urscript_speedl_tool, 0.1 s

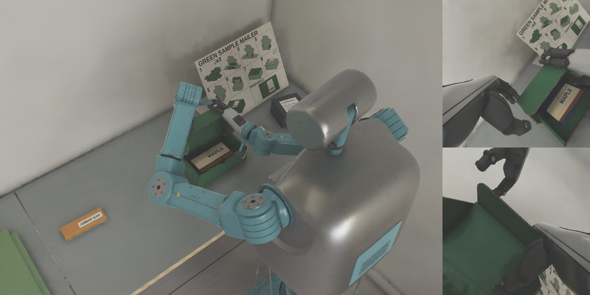R 0 1175 1157, -52 63 57, -43 -77 47, 96, tips 15 -12 123, 21 106 124, 4 107 125. L -106 1097 1052, 6 99 -12, 43 -13 -89, 50, tips 15 -14 124, 21 -79 126, 4 -79 125. Base. Camera 2181, 1 75 66, 100 -1 0

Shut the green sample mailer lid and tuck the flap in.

speedl(in_tool([-0.001, 0.057, 0.054, -0.68, 0.00, 0.01]), a=5) # right
rq_move(0) # right
set_thumb([0.000, 0.000, 0.000]) # right
set_index([0.000, 0.000, 0.000]) # right
set_middle([0.000, 0.000, 0.000]) # right
speedl(in_tool([0.148, -0.156, -0.003, -0.23, -0.01, 0.01]), a=5) # left
rq_move(120) # left
set_thumb([0.000, 0.000, 0.000]) # left
set_index([0.000, 0.000, 0.000]) # left
set_middle([0.000, 0.000, 0.000]) # left
set_base([0.000, 0.000, 0.00])
